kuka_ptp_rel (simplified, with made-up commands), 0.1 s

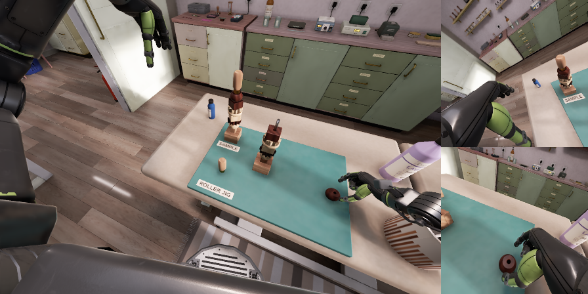R joints 69 91 -102 114 -133 21 -108, 409 -382 88, 9 36 -93, 97 -24 0, 42, tips 15 8 124, 15 86 126, 6 44 74, -10 40 66, -21 39 60. L joints 103 47 -65 92 74 -98 41, 533 246 457, 0 0 -100, -100 0 0, 96, tips 15 12 123, 21 -106 124, 4 -106 125, -13 -107 122, -28 -104 102. Torso joints 405. Camera 97 11 629, 63 10 -77, 16 -99 0

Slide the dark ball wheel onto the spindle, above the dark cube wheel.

R: PTP_REL {A1 -0.34, A2 -0.26, A3 -0.22, A4 -0.24, A5 -1.29, A6 -0.35, A7 1.20}
